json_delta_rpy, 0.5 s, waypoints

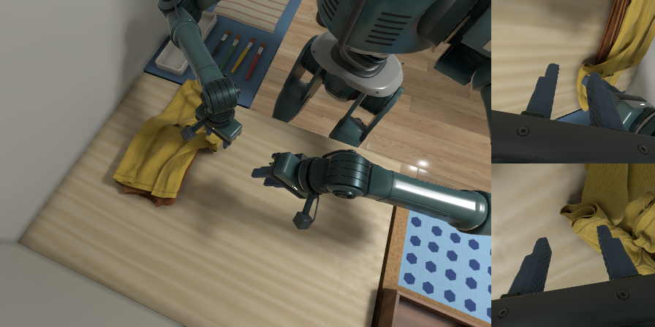R 437 -127 70, 2 -13 -99, 7 -99 13, 50. L 463 55 147, 22 -60 -77, 28 -72 64, 31. Base. Camera 631 146 684, -29 -25 -93, -68 74 1

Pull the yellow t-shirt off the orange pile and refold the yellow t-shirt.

{"right": {"position": {"x": -4.3, "y": 5.5, "z": -22.3}, "rotation": {"roll": -2.8, "pitch": -0.2, "yaw": 0.0}}, "left": {"position": {"x": 0.2, "y": -0.2, "z": -0.1}}, "base": {"forward": -0.1, "left": -0.1, "turn_left": 0.0}}
